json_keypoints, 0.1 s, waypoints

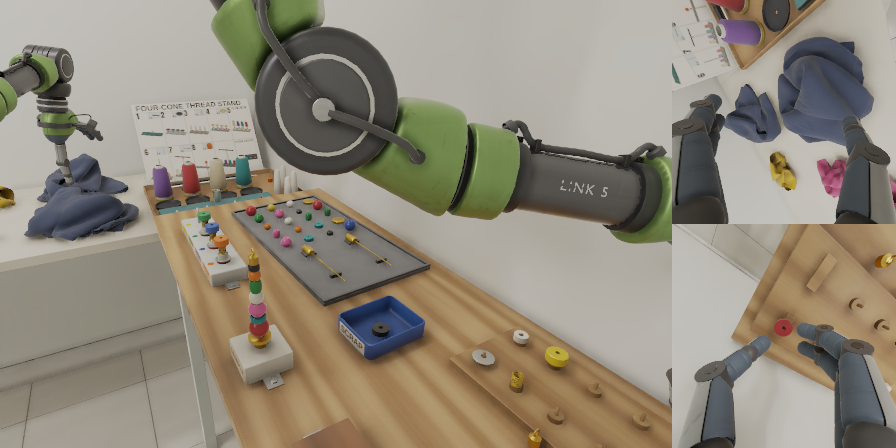R 268 -782 66, 0 0 -100, -4 100 0, 29, tips 0 -24 145, 12 22 146, -12 22 147. L 520 465 149, 49 27 -83, -80 -25 -55, 126, tips 0 75 145, 12 -74 147, -12 -74 147. Base. Camera -157 -542 419, 84 37 -40, 41 -91 1
{"right": {"points": [268.5, -782.0, 186.4, 269.1, -805.9, 66.3, 266.9, -757.3, 66.4], "thumb": [0.0, -23.6, 145.3], "index": [11.5, 22.2, 146.4], "middle": [-11.5, 22.1, 146.6]}, "left": {"points": [461.6, 432.7, 248.4, 462.3, 447.3, 108.7, 578.6, 483.4, 189.5], "thumb": [0.0, 75.2, 145.4], "index": [11.5, -74.1, 146.5], "middle": [-11.5, -74.1, 146.5]}, "base": [0.0, 0.0, 0.000]}

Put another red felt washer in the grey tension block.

{"right": {"points": [268.5, -782.0, 182.4, 269.1, -805.9, 62.3, 266.9, -757.3, 62.5], "thumb": [0.0, -23.4, 145.3], "index": [11.5, 22.0, 146.5], "middle": [-11.5, 22.5, 146.7]}, "left": {"points": [461.4, 432.8, 248.3, 462.3, 447.5, 108.6, 578.5, 483.6, 189.5]}, "base": [-0.2, -0.1, 0.000]}
